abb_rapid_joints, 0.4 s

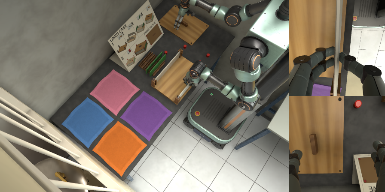R joints 34 -13 61 -11 -96 -84, 585 -124 963, 0 0 -100, 0 100 0, 126, tips 0 -75 146, 12 74 147, -12 74 147. L joints -29 -2 124 0 -90 -3, 276 227 908, 8 -2 -100, -100 3 -8, 2, tips 0 10 145, 12 -9 146, -12 -9 146. Torso joints 889. Base. Camera 62 920 2368, 25 -28 -93, -79 -62 -2
T_ROB_R: MoveAbsJ [33.9,-13.2,61.3,-11.0,-95.9,-83.7], vmax, fine, tool0;
T_ROB_R: g_MoveTo 126.1;
T_ROB_R: Set_thumb [0.0,-74.9,145.6];
T_ROB_R: Set_index [11.5,73.6,146.7];
T_ROB_R: Set_middle [-11.5,73.6,146.7];
T_ROB_L: MoveAbsJ [-29.3,-2.0,124.4,-0.3,-90.5,-2.8], vmax, fine, tool0;
T_ROB_L: g_MoveTo 1.8;
T_ROB_L: Set_thumb [0.0,9.8,145.1];
T_ROB_L: Set_index [11.5,-9.2,146.3];
T_ROB_L: Set_middle [-11.5,-8.8,146.4];
Set_torso [888.6];
Set_base [0.0,0.0,0.0];

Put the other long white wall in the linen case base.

T_ROB_L: MoveAbsJ [-29.3,-1.9,121.6,-0.1,-87.6,-2.7], vmax, fine, tool0;
T_ROB_L: g_MoveTo 0.0;
T_ROB_L: Set_thumb [0.0,-14.8,131.5];
T_ROB_L: Set_index [11.5,10.4,136.7];
T_ROB_L: Set_middle [-11.5,12.0,135.5];
